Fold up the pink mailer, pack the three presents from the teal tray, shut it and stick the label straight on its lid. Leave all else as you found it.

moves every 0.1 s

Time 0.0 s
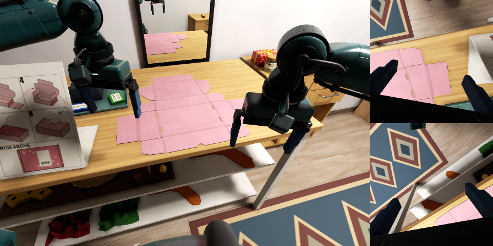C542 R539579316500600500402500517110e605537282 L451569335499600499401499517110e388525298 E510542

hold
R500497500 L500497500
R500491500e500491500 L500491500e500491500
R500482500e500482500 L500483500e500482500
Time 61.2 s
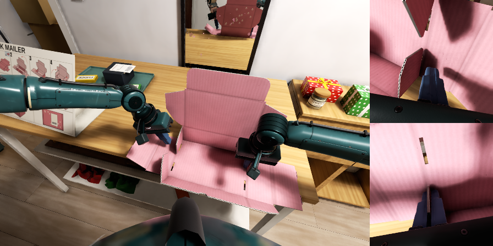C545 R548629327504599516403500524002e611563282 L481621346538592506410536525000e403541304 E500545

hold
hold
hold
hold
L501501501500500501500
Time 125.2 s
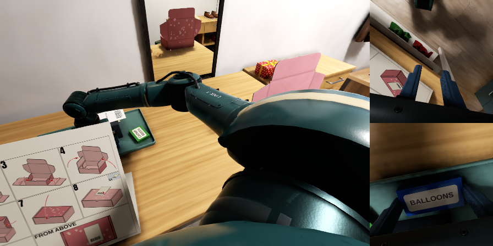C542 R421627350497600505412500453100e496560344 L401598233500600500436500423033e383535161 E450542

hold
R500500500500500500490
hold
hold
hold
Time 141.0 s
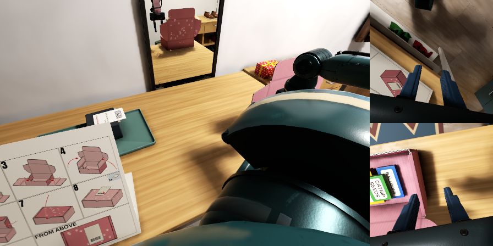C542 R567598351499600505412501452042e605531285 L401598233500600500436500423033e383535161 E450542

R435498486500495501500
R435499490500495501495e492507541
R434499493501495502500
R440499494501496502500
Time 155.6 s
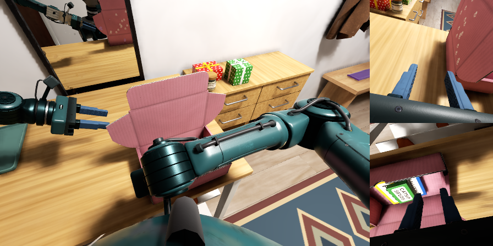C545 R478604301483590540408500460030e556561309 L437592344581548533538500407048e365545259 E500545

R479528500501499501497
R490533508
R495531509500500500492 L501500499501500500504
R498519506 L503500496
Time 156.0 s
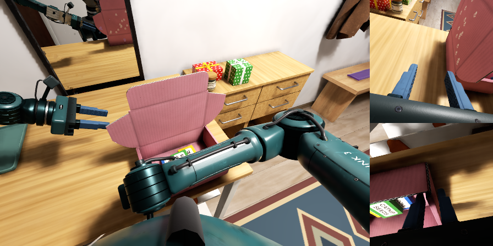C545 R471617303482589542408500460019e551567307 L437592344581548533538500407048e365544259 E500545

R500506502500499501490 L506500493500499500508
L508500491
R500500500500500500489 L509500491500498500504
L509500491
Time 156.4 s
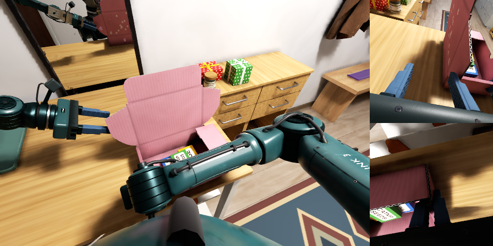C545 R471618303482589542409500460009e552568307 L441592340580548535540500408060e365544257 E500545

L509500490500499500504
L512500484
L517500478
L522500477
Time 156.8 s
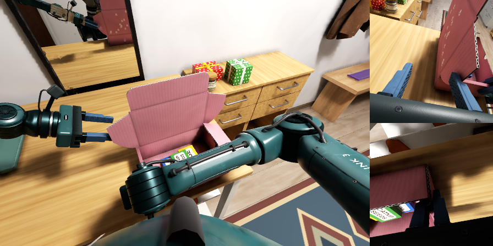C545 R471618303482589542409500460009e552568307 L446592333580548536540500409064e364544253 E500545

L524500480
L528500484
L529499490
L519499495
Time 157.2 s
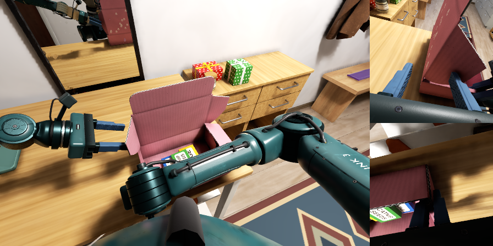C545 R472618303482589542408500460009e552568307 L457593327580549536541501409063e364543255 E500545

L508499498
hold
hold
L512497507
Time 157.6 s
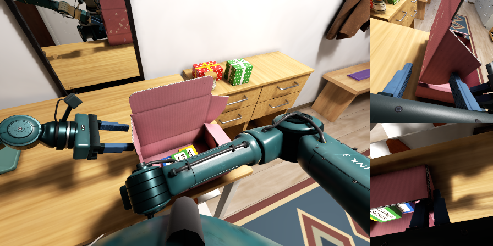C545 R471618303482589542408500460009e552568307 L458592326580549536540501409064e364543256 E500545

L523495513500501500492e510495529
L525494516e512492532
L521493515500500500483
L514494512
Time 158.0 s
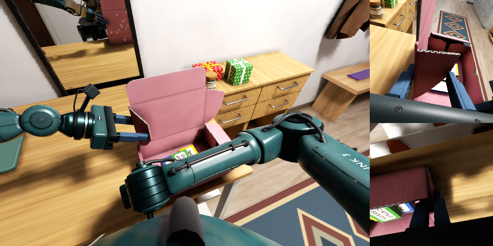C545 R472618304483589542408500460009e551568307 L468590332580549535540500408048e369540267 E500545

L509495509500500499487
L505498506
L502499504500500500490
L501500502500500500488
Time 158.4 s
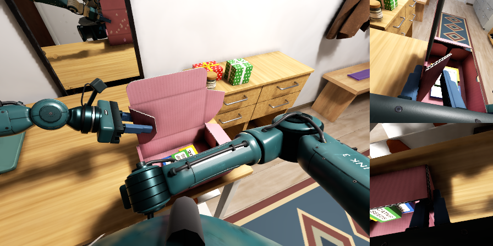C545 R472618304482589542408500460009e551568307 L470589335580548534539500408029e370540271 E500545

L501500501500500500482
L501500501
R499500500500499501510 L502500501500500500492
R499500500500499501504 L502500501500500500494
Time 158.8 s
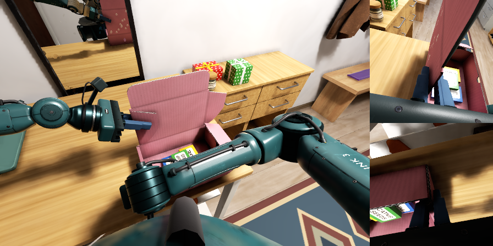C545 R471618303482589542408500460012e551568307 L470588336580548535540500408010e371540271 E500545

R500500500500499500514 L501501501500500500495
hold
hold
hold
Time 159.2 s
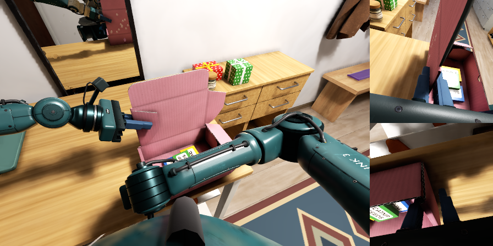C545 R471618303482589542409500459026e552568307 L471589336581548534539500408008e371540272 E500545

R501497499500500500503 L499500500500500500510
R504479494 L498500498500500500508
R509461491499501500500e502482506 L495500496500499501516
R524461499497501499500e519479506 L490500492
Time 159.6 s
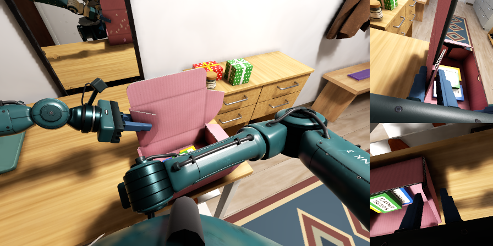C545 R473609301482589541408500460029e552564308 L470589335580549535540500408017e370540271 E500545

R540470511494501497500e541481504 L484500487501500500507
R553478522491500497500 L473501483
R560483528489499498510 L467503478501502502500
R561489532488499505500 L474506474504510511500
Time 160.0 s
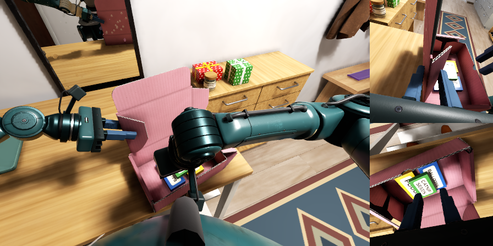C545 R495598309484594530408497460032e576557307 L459589328580549535539502408025e365542257 E500545

R558495533486499514517 L487510472507519520500
R558498535485499519500 L495513472510525527500
R556499535485499521511 L498515472512528530500
R551503534486498522500 L498515472512529532500
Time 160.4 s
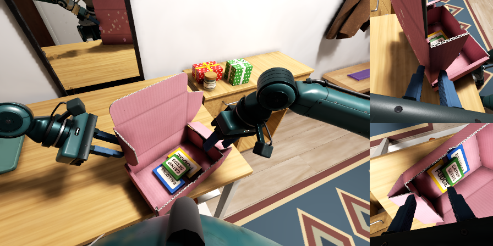C545 R520597324460591508414465463058e608558287 L455594315566573518501523403024e364540256 E500545

R543510532486498522508 L499514473512529532503e510487526
R530523528487498522500 L504513478512529532500
R517531522489498521500 L511513483513528532500
R507522512493499513500 L518513487513528532500
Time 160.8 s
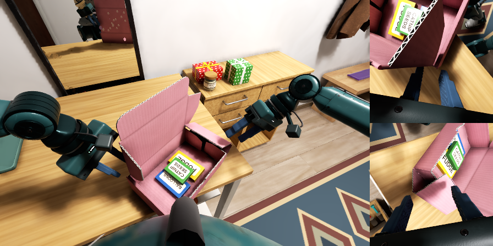C545 R534605337432572490433432471066e612565279 L457599306530594513447528420027e371533272 E500545

R502508504 L523513490513528532500
L525511493513527531500
L524512496513525529500
L517515506511517521500
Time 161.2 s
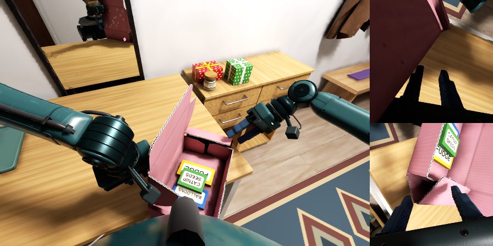C545 R534607338429570489435429472066e611566279 L466604303492596528412506453027e401526301 E500545

L509521513509508512500e542505521
L502527516506503505500
L497531515
L495532514
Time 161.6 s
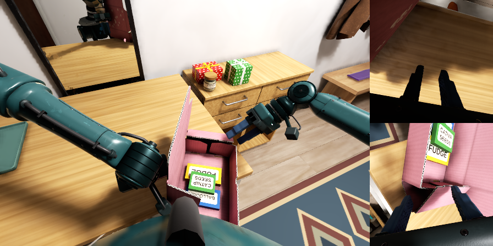C545 R534607338429570489435429472066e611566279 L468616310484591537408500461027e412532307 E500545

L495530513500500500488
L497519508
hold
hold
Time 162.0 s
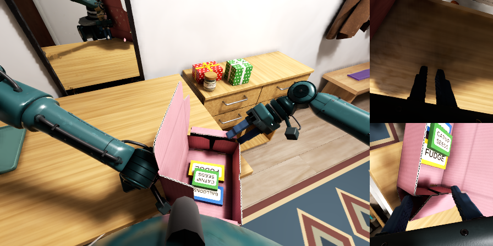C545 R534607337429570489435429472066e611566279 L467625313484591537408500461015e411537307 E500545

L500500500500499500491
hold
hold
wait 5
R499500500
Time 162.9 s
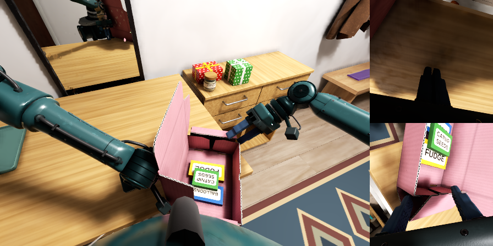C545 R534607338429570489435429472066e611566279 L467625313484591537408500460003e411538307 E500545

hold
hold
hold
R507491500500501498489
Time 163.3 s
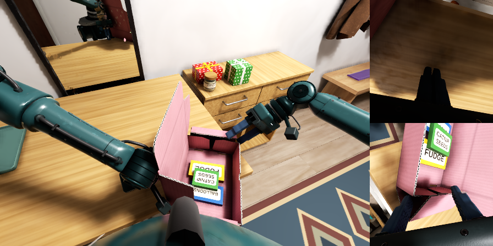C545 R534607337429570489435430472065e611566279 L467625313484591537408500460003e411538307 E500545

R512483498501504495482
R508488491502510486500
R502497482503517477490
R499500477504521472500
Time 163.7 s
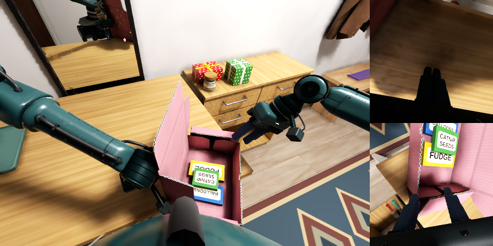C545 R537603332449586503415450484042e616560276 L467624313484591537408500460003e411538307 E500545

R498500476505522471493
R499500477505522471500
R500501477505522472494e479494529
R500508482504518478500e478500527
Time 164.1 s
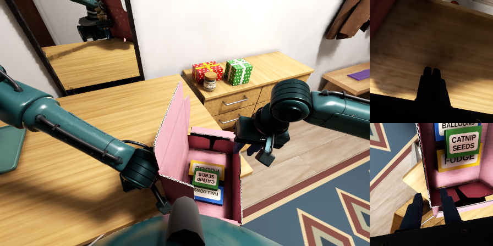C545 R537603322493598520401490512029e612556283 L467624313484591537408500460003e412538307 E500545

R499518489503512485496e481506520
R499527496501506493500e487512509 Le502497500
R499532501500502498497
R500534504 L500500500
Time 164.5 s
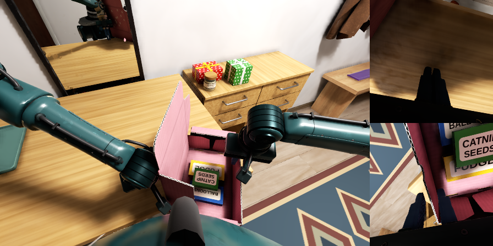C545 R536615321505597522402500520022e606560288 L467624313484591537408500460003e412537307 E500545

R499531506500499500493
R499518504
R500505501500500501494
hold
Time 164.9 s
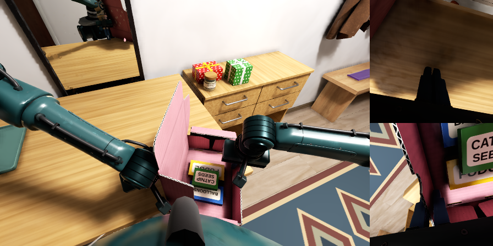C545 R536622322504597522402500519008e605564287 L467624313484591537408500460003e412537307 E500545

R500500500500500500492
R500500500
hold
hold
L498499500
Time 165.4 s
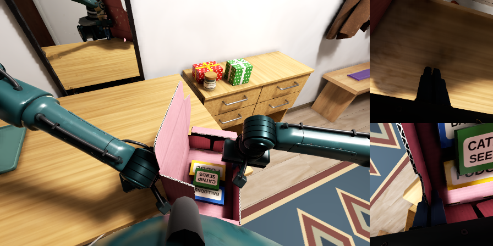C545 R536622322504597522402500519003e606564287 L467624313484591537408500460003e412537307 E500545

L486496500
L473491501500500500505
L466487501498500499500
L463483500496500499508e451491470
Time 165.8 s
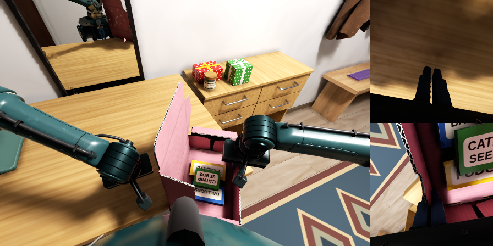C545 R536622322504597522402499519003e606564287 L455620313485592535408500460009e401533301 E500545

L461477498492500497500
L461471494489501496515
L467465485486501495500
L475465477485500494500
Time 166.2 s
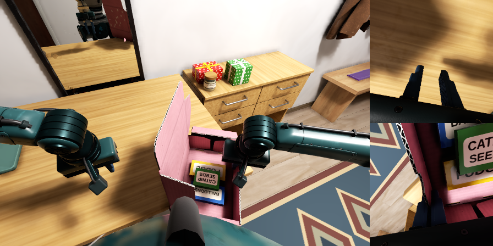C545 R536622322504597522402499519003e606564287 L439606308492598518408500461028e378527281 E500545

L487478484491500496500
hold
L500500500499500501500
hold
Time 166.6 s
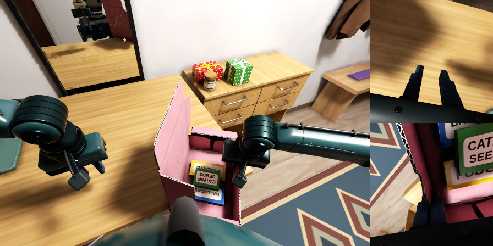C545 R536622322504597522402499520003e606564287 L437603305495599513408500461028e373526273 E500545

R500500500500501500500
R497500498500507500500
R494500497500513500500
R492500496499516499500
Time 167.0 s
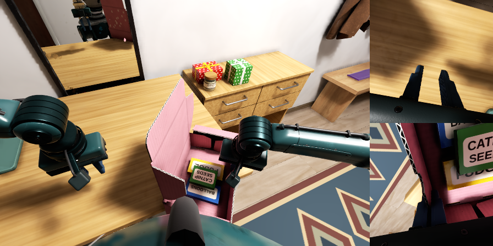C545 R535622321507597522405499532003e604565288 L437603305495599513408500461028e373526273 E500545

R491500496499517499500
R490500495500517500500
R490500495500517500500e486505509
R489500495499516500500
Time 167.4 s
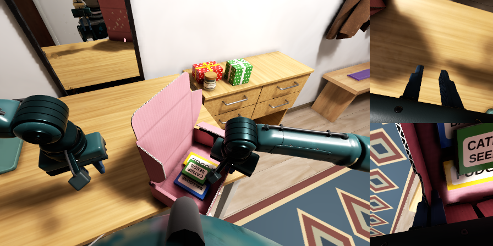C545 R530622319512597519417500555003e598568292 L437603305494599513408500461028e373526273 E500545

R488500495499516500500
R487500495499516500500
R487500495499517500500
R485500495499516501500
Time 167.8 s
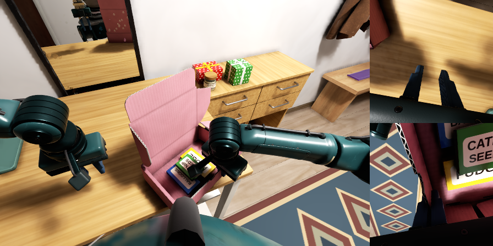C545 R524622317517597515433500575003e590572295 L437603305494599513408500461028e373526273 E500545

R484500496499516501500e482500510
R485499496499516500500e483495512
R484499496499515500500e483499509
R485500496500514501500e483504505
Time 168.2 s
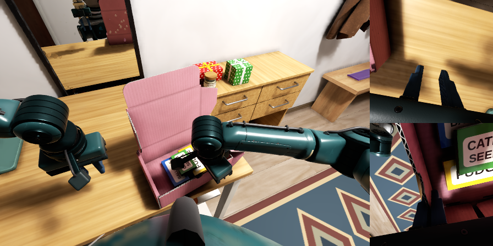C545 R517622315520597511453500588003e582572299 L437603305494599513408500461028e373526273 E500545

R487500497500512501500
R492500498499507501500
R497500500
hold
hold
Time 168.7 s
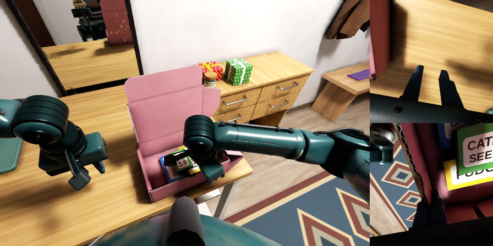C545 R515622314521597509460500592003e577574300 L437603305495599513408500461028e373526273 E500545

R500500500500500500510
R500500500500500500509
hold
hold
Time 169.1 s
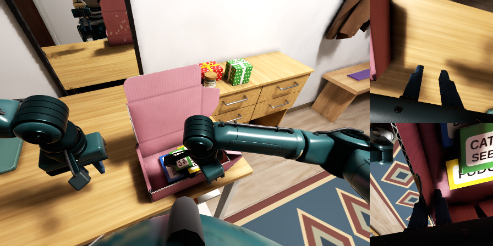C545 R515622314521597509460500592012e577574300 L437603305495599513408500461028e373526273 E500545

R500500500499500501512
hold
R500500500500500500500
hold
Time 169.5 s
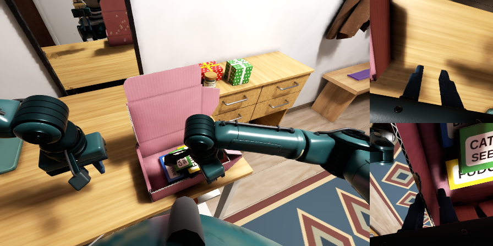C545 R515622314520598509461500592024e578574300 L437603305495599513408500461028e373526273 E500545

R498490499500500500503e498489506
R494473497e496470515
R495463498501497502504e501458516
R500463501502491505500e513458509
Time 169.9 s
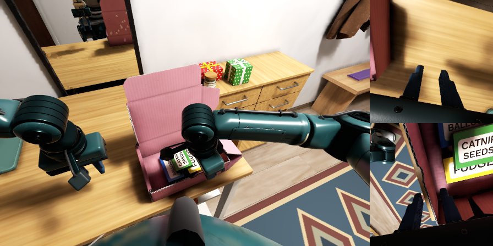C545 R513612314519598510459498591031e577562305 L437603305495599513408500461028e373526273 E500545

R509471506503481511507e533472494 L511500498501500501500
R518477512506470518500e560486474 L530500494504500502500
R524482516507465522508e571493458 L543500492506500502500
R525485516507464522500e567495449 L546501492506500502500
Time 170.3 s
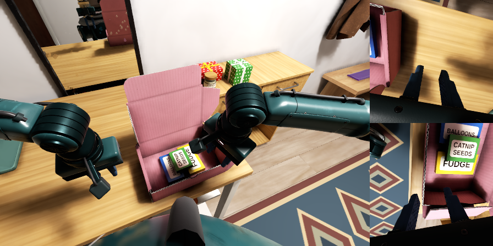C545 R519601318489597519430478568045e599554296 L448603303492598518408500461028e382523285 E500545

R523490518507466521509 L541503497507499503500
R521497523506469519500 L534505504509499504500
R521503528506472517509 L530507509510500504500e549500529
R521506528506473516500 L522512511509500503500e539504521
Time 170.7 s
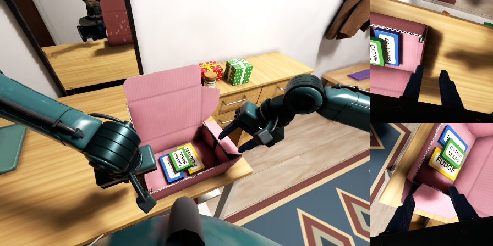C545 R529599328453587514417451527063e617554277 L464604305486594531408499460028e405522302 E500545

R522506528506472517500 L512518512506500502500e523511514
R519507527507473517503e494521500 L505521512504500501496e513514509
R507515519507471518500e484531509 L500525512e506516505
R495522509507471518500 L496529512e501517503
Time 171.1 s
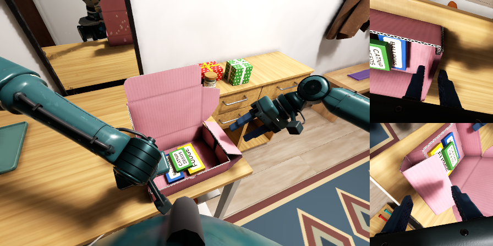C545 R537603339429570496430429489066e614563277 L467614310484591537408500460024e413528306 E500545

R492515503505481512500 L494529512
R496506500 L495526511500500500489
L497515506
hold
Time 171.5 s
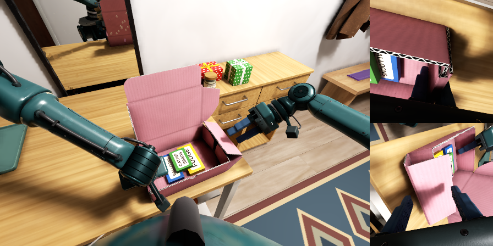C545 R535608340423563486442423475066e610568280 L465625314483591537408499460013e412535307 E500545

hold
L500499500500501500494
hold
L501500500
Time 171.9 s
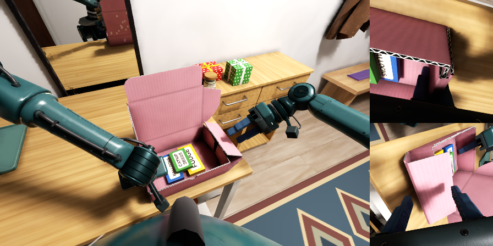C545 R535608340423563486441423475066e610568280 L465625314484591537408499461009e412534307 E500545

hold
hold
hold
hold
L500500500500500499496
L501500499
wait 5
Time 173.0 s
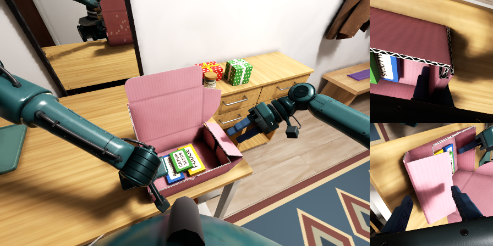C545 R535608340423563486441423475066e610568280 L466625314484591537408499461009e412535307 E500545

R493508495500500501488
R485515491500500500486
R482511491503501492500
R482505492507500483500
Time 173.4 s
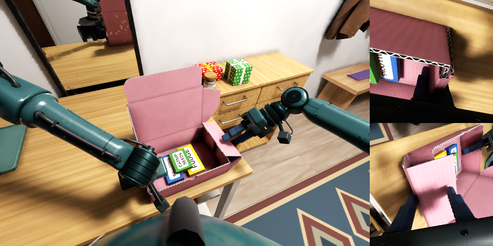C545 R530610337429569490435429473052e610568280 L465625314483591537408499460009e412535307 E500545

R480506490508499479500
R479508489508499477500
R479511489509500476500
R480514490509500476500
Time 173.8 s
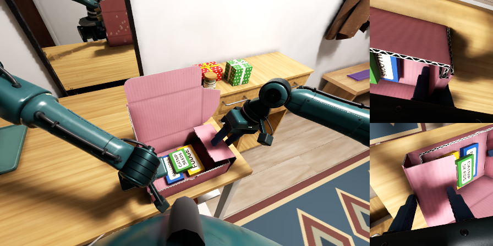C545 R523609335458591503415462464052e607562287 L465625314483591537408499460009e412535307 E500545

R482518491508499475500
R485522494508499474500
R490530501510500477500e467501524
R496538509513500482503
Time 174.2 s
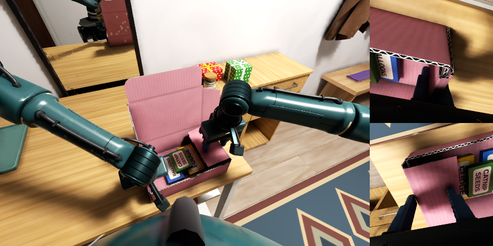C545 R519611335497598520408504462053e594558300 L465625315483591537408499460009e412535308 E500545

R500502503499500500500 L500502502500500500500
R498499497493499508500
R500502501498500505500
L500501501
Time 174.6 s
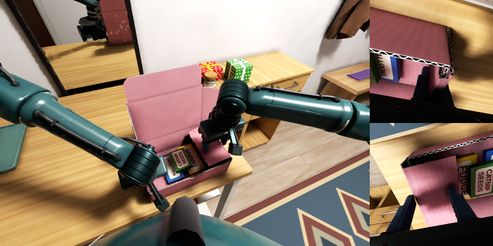C545 R519611334496598517408503462055e592557300 L465624314483591537408499460009e412534307 E500545

R499502500499500502497
R500502500499500502510
R500503501495499510503
R500503503489499521495
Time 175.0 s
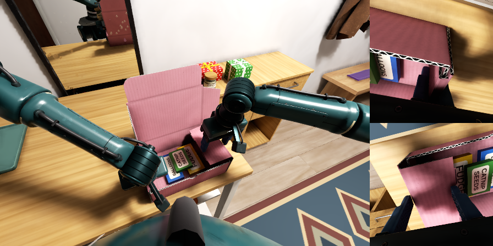C545 R519610334485598512408491461060e595558298 L465624314483591537408499460009e412535307 E500545

R500506503487499525500
R498511501488499522500
R494513500493499514500
R491506498498500506500
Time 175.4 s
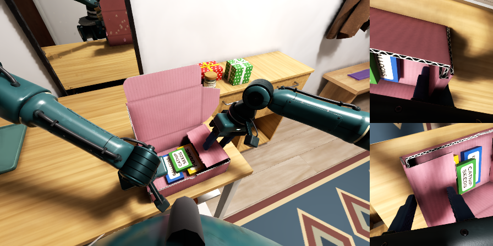C546 R518612334461592499414463464053e601563292 L465624314483591537408499460009e412534307 E500545

R493500497
hold
hold
R496500498
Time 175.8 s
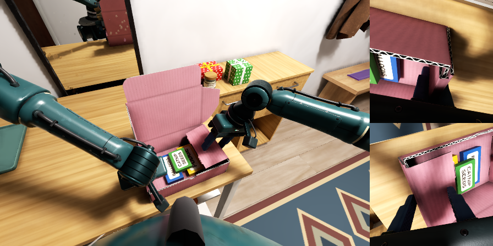C545 R517613334462592499414464464054e601563292 L465624314483591537408499460009e412534307 E500545

hold
hold
hold
hold
